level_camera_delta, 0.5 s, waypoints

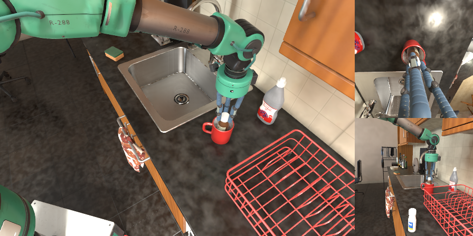R 153 600 488, 0 100 0, -24 0 -97, 30. Camera 736, -2 78 63, 100 3 0

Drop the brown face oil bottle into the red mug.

R500530500500500500490
